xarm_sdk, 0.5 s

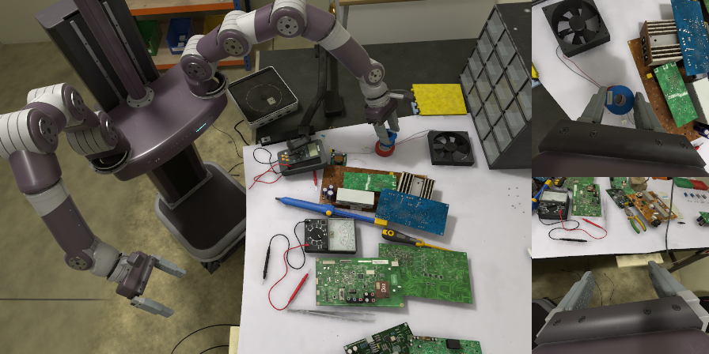R 503 -291 912, 69 35 -63, 64 -71 30, 94. L 571 480 846, 48 4 -88, 10 -99 0, 48. Camera 856 -207 1777, -42 29 -86, 69 72 -9
right.set_servo_cartesian([502.7, -290.8, 911.9, 154.2, -45.4, 60.8])
right.set_gripper_position(850)
left.set_servo_cartesian([571.3, 479.7, 845.9, 179.8, -28.8, 5.9])
left.set_gripper_position(435)

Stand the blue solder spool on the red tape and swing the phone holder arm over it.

right.set_servo_cartesian([502.9, -290.7, 911.8, 154.3, -45.5, 60.8])
left.set_servo_cartesian([568.7, 485.5, 809.7, 179.9, -28.9, 6.1])
left.set_gripper_position(346)
